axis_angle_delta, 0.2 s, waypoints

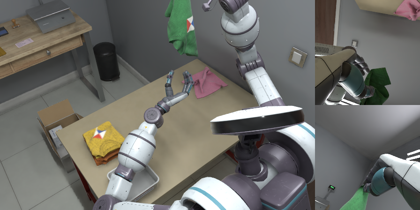R 720 -283 844, 89 -8 -44, 44 -4 90, 0, tips 20 46 154, 27 63 155, 6 59 153. L 684 -214 409, 54 -56 63, 51 81 28, 46, tips 22 -26 153, 30 -92 154, 6 -92 155. Base. Camera -140 536 1307, 57 -42 -70, -63 -77 -5

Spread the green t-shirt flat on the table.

right position: 0.0 0.0 0.0; thumb: 0.5 3.1 -1.2; index: 0.2 -2.0 -0.8; middle: 0.1 -0.6 -0.4
left position: 1.0 -0.5 0.2; rotation: 0.19 -0.97 0.17 5.9; gripper: 4.6; thumb: 0.0 0.1 0.0; index: 0.0 0.0 0.0; middle: 0.0 0.1 0.0
